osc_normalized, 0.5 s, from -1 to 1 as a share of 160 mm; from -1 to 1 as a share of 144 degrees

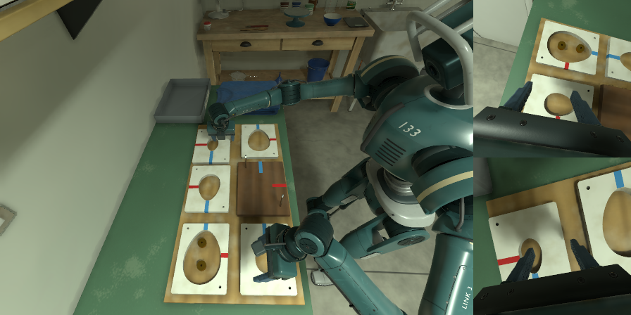R 615 -235 57, 0 -34 -94, -100 0 0, 70. L 487 298 135, 49 0 -87, 0 -100 0, 75. Base. Camera 516 463 749, 4 -64 -76, -100 -2 -4

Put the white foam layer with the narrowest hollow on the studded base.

[0.003, 0.002, -0.018, 0.000, 0.000, 0.000, -0.27, 0.000, 0.000, 0.000, 0.000, 0.000, 0.000, -0.36, 0.000, 0.000, 0.000]
